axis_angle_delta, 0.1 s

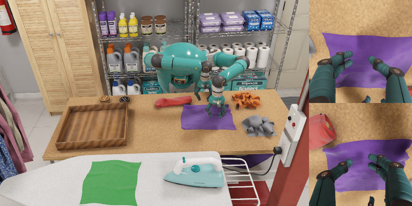R 450 131 83, -1 -1 -100, 4 100 -1, 36, tips 0 -27 145, 12 26 146, -12 26 147. L 612 185 76, 0 1 -100, -3 -100 -1, 36, tips 0 27 145, 12 -26 147, -12 -26 147. Base. Camera 1912 -62 1102, -81 -7 -58, -5 100 -5

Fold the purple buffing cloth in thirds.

right position: 0.1 2.4 -0.9; rotation: 0.68 -0.72 0.14 0.3; gripper: 3.7; thumb: 0.0 0.0 0.0; index: 0.0 0.0 0.0; middle: 0.0 0.0 0.0
left position: 0.3 0.4 -0.9; rotation: 0.60 -0.71 -0.36 0.1; gripper: 3.7; thumb: 0.0 0.0 0.0; index: 0.0 0.0 0.0; middle: 0.0 0.0 0.0
base: 0.0 0.0 0.0
